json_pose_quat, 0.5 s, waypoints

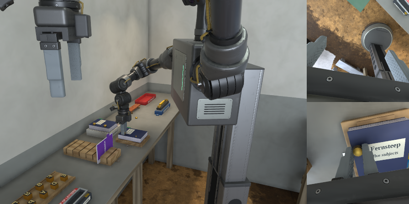R 372 -389 66, 0 0 -100, -40 -92 0, 17. L 426 444 573, 0 0 -100, 0 -100 0, 110. Base. Camera 307 857 668, -8 -95 -31, -100 8 2
{"right": {"position": [0.372, -0.389, 0.066], "rotation": [0.001, 0.979, -0.202, 0.002], "gripper": 0.017}, "left": {"position": [0.426, 0.444, 0.573], "rotation": [0.000, 1.000, 0.000, 0.000], "gripper": 0.110}, "base": [0.000, 0.000, 0.000]}

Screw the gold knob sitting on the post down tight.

{"right": {"position": [0.371, -0.388, 0.066], "rotation": [0.001, 0.998, -0.056, 0.002], "gripper": 0.032}}
